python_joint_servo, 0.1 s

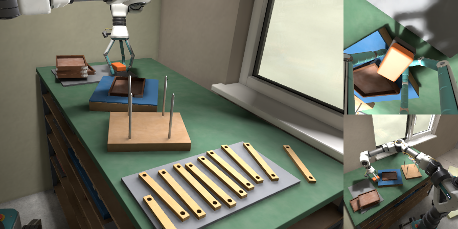R joints 107 67 -121 73 -81 89 -112, 482 -516 859, -26 -5 -97, 42 -91 -7, 37, tips 0 -40 198, 4 16 193, -5 16 193. Torso joints 321. Base. Camera -809 -497 1290, 88 -18 -44, -16 -98 8
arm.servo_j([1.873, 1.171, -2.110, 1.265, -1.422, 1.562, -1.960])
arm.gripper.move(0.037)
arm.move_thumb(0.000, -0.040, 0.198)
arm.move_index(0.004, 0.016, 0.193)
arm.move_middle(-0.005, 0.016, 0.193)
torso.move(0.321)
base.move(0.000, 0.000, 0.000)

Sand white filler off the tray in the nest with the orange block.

arm.servo_j([1.909, 1.211, -2.148, 1.320, -1.436, 1.572, -1.965])
arm.gripper.move(0.021)
arm.move_thumb(0.001, -0.005, 0.190)
arm.move_index(-0.005, -0.006, 0.185)
arm.move_middle(0.004, -0.004, 0.187)
